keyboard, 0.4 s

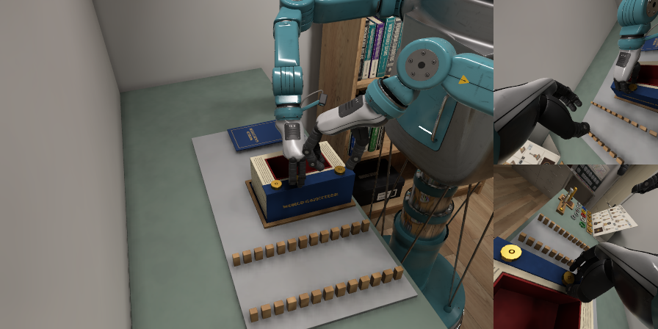R 83 617 698, 0 100 0, -2 0 -100, 19, tips 12 30 123, 24 71 126, 5 57 120. L 131 438 527, 0 100 0, 99 0 -16, 35, tips 16 -22 124, 24 -72 126, 7 -72 125. Base. Camera 748, -3 64 77, 100 5 0

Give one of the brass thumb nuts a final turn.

R> s1 k1 q23 z18 thumb 1 3 0 index 0 -1 0 middle 1 3 2
